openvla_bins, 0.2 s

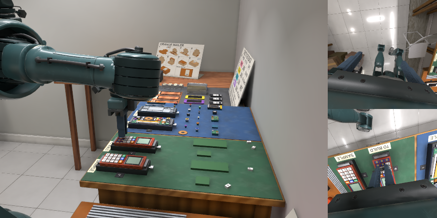R -129 71 887, 0 94 34, 17 -34 93, 12. L -560 -211 1042, 0 94 34, 88 16 -44, 110. Base. Camera 428, 0 -94 -34

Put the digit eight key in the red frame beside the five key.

127 129 130 128 126 127 22 128 128 128 128 128 128 255 128 128 128
